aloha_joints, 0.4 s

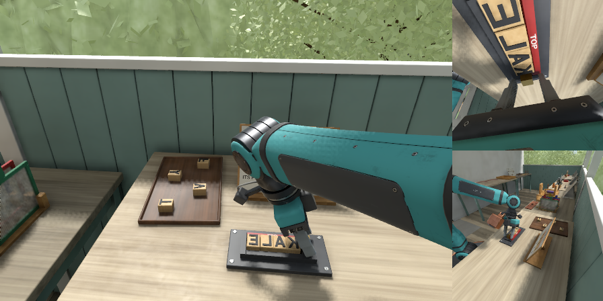R joints -43 -11 120 -23 85 125, 423 217 44, 10 -43 -90, 97 23 0, 44. Camera -29 231 475, 83 28 -48, 32 -95 0
[-0.745, -0.199, 2.103, -0.399, 1.482, 2.174, 0.40]

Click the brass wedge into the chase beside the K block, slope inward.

[-0.744, -0.208, 2.069, -0.397, 1.521, 2.155, 0.40]
